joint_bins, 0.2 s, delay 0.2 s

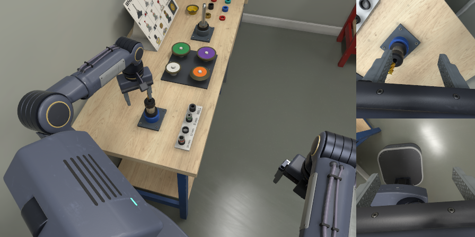R joints -6 9 16 85 -21 94 22, 401 -194 327, 0 0 -100, 0 -100 0, 110. L joints 21 1 3 94 -19 80 -128, 360 400 251, 0 0 -100, -92 38 0, 69. Torso joints 521. Base. Camera 15 -172 1030, 40 42 -81, 71 -71 -3

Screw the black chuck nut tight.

done
